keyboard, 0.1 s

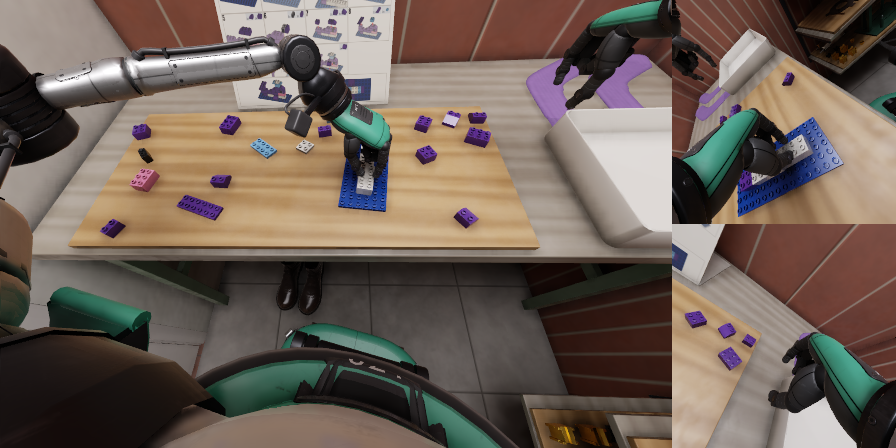R 388 260 403, 1 100 1, 11 -1 99, 32, tips 15 14 124, 15 79 125, 6 43 74, -10 40 66, -21 39 60. L 42 363 320, 0 100 -1, -99 0 15, 2, tips 15 -39 123, 14 -69 128, 6 -44 74, -10 -40 66, -21 -39 59. Base. Camera 421, -4 87 49, 100 4 0

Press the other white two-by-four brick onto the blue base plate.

R> x1 L> x2 thumb 1 1 0 index 2 4 -1
